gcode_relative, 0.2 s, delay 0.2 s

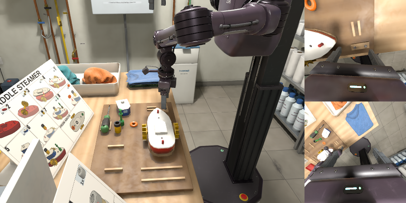R 396 -153 437, 0 0 -100, -53 -85 0, 110. L 380 86 70, 0 0 -100, -25 -97 0, 86. Base. Camera 498 950 615, -6 -84 -53, -100 7 0

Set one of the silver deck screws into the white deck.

T1 G91 G1 X-0.1 Y0.3 Z0.1
T2 G91 G1 X-0.2 Y-0.2 Z-1.5 A0.2 B0.2 C0.1 S86.1
